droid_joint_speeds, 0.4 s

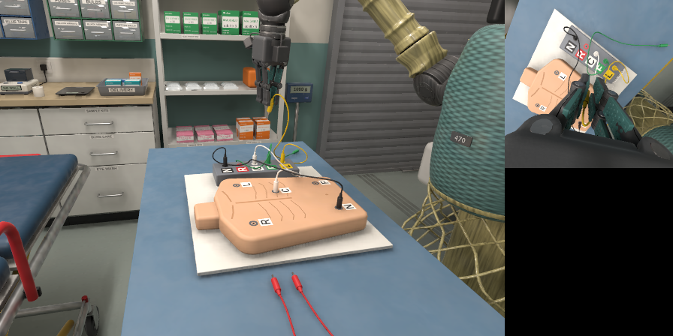R joints 148 32 36 108 130 69 122, 685 -196 268, 1 -5 -100, -97 -23 0, 10. Torso joints 565. Base. Camera 1009 591 435, -32 -86 -40, -94 33 3

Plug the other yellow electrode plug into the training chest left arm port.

[-0.49, -0.01, 0.16, -0.44, 0.32, -0.28, 0.00, 1.00, 0.000, 0.000, 0.000, 0.000]
